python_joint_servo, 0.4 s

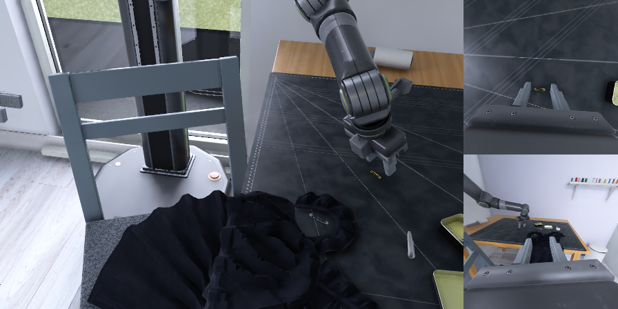R joints 41 0 53 89 -86 85, 603 41 253, -9 99 -8, 99 10 14, 36. L joints 9 45 66 22 -94 -61, 363 636 39, -30 32 -90, 73 68 0, 41. Torso joints 758. Camera 1072 468 607, -76 -14 -64, -18 98 0
right.servo_j([0.721, 0.008, 0.929, 1.551, -1.503, 1.488])
right.gripper.move(0.036)
left.servo_j([0.158, 0.782, 1.144, 0.384, -1.635, -1.067])
left.gripper.move(0.041)
torso.move(0.758)

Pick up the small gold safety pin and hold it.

left.servo_j([0.162, 0.757, 1.091, 0.358, -1.580, -1.091])
